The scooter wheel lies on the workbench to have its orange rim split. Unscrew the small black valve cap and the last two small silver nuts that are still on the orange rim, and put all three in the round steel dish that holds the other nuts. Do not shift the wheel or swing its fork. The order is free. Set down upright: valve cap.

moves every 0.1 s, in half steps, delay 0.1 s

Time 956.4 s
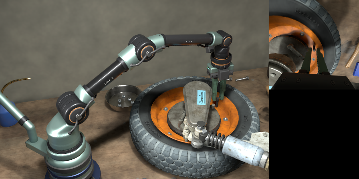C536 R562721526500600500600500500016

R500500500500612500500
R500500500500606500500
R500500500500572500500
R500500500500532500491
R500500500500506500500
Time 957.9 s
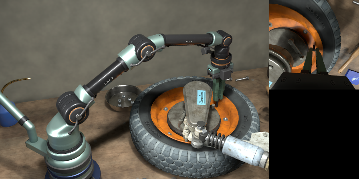C536 R562721526501600500580499560010

R498500500498386502500
R498500500498386502500
R498500500498386502500
R498500500500386500500
R498500500500386500500
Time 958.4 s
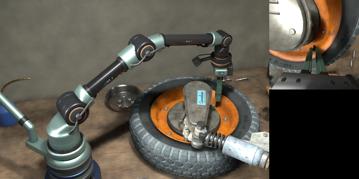C536 R562721526500600500489500599010

R498500500498386502500
R498500500498386502500
R498500498500386500500
R498500498500386500500
R498500498500386500500
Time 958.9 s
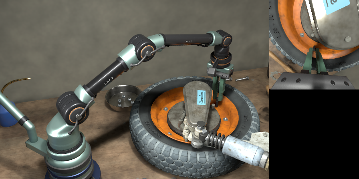C536 R562721526501600500409500540010

R500502498500386502500
R500502500498386502500
R500500498500386500500
R498500498500386500500
R500500498500386500500
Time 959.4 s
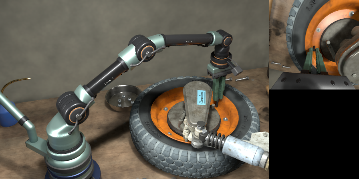C536 R562721526500600500419500441010

R500500498500386500500
R500500498500386500500
R500500498500386500500
R500500500500394500500
R500500500500432500500
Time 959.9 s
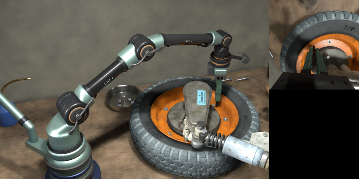C536 R562721526500600500509500400010

R500500500500474500500
hold
hold
R500500500500504500510
R500500500500514500506
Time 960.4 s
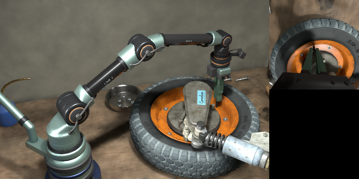C536 R562721526500600500529500404010

R500500500500550502500
R500500500500588502500
R500502500500610500500
R500500500500614500500
R500500500500614500500
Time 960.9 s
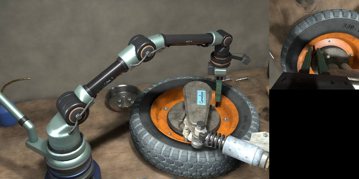C536 R562721526500600500464500407016

R500500500500612500500
R500500500500612500500
R500500500500614500500
R500500500500614500500
R500500500500614500500
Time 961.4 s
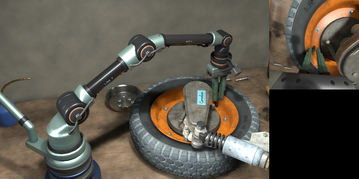C536 R562721526500600500401500483016

R500500500500614500500
R498500500500612500500
R498500500500612500500
R500500500500614500500
R500500500500614500500
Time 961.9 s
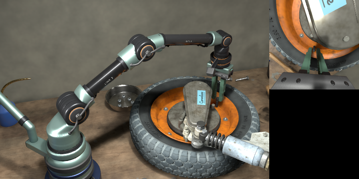C536 R562721526500600500435500576016

R500500500500614500500
R500500500500612500500
R500500500500612500500
R500500500500614500500
R500500500500614500500
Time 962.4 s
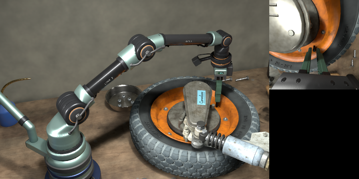C536 R562721526500600500522500597016

R500500500500614500500
R500500500500614500500
R500500500500612500500
R500500500500612500500
R500500500500614500500
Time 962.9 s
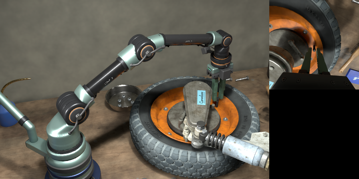C536 R562721526500600500598500521016

R500500500500614500500
R500500500500614500500
R500500500500606500500
R500500500500572500500
R500500500500532500491
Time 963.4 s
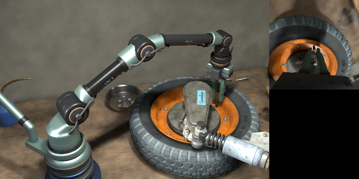C536 R562721526500600500571500430016

R500500500500506500500
R500500500500488500500
R500500500500448500500
R500500500500408500500
R500500500500390500497
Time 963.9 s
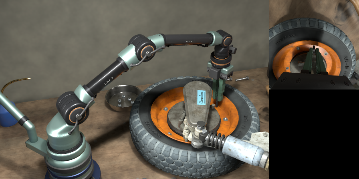C536 R562721526500600500583500444010

R500500500500388500497
R500500500500386500497
R500500500500386500497
R500500500500386500500
R498500500500386500500
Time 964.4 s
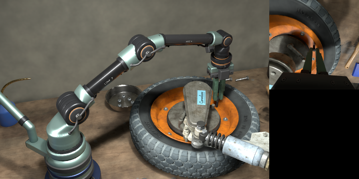C536 R562721526500600500591500542010

R498500500500384500500
R498500500500384500500
R498500500498386502500
R498500500498386502500
R498500500498388502500
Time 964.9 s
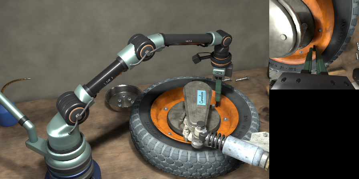C536 R562721526500600500509500600010

R498500500500386500500
R498500500500386500500
R498500500500386502500
R498500498498386502500
R498500498500386500500
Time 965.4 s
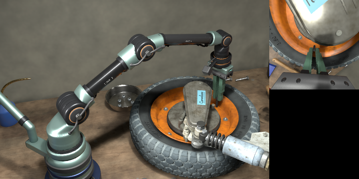C536 R562721526500600500419500559010

R498500498500386500500
R498500498500386500500
R498500498500386500500
R500500498500386500500
R500500498498386502500
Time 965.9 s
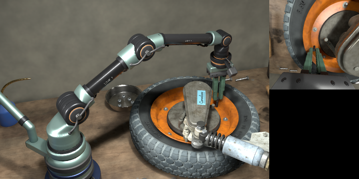C536 R562721526501600500408501460010

R500500498498384502500
R500500498500386500500
R500500498500388500500
R500500498500388500500
R500500498500394500500
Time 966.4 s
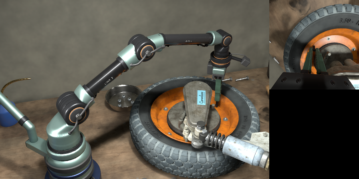C536 R562721526500600500488500401010

R500500500500430500500
hold
hold
hold
R500500500500504500510
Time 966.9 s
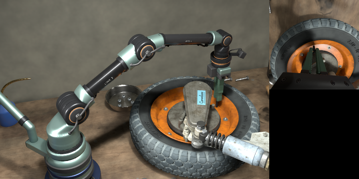C536 R562721526500600500529500404010

R500500500500512500506
R500500500500544500500
R500500500500576500500
R500500500500592500500
R500500500500594500500
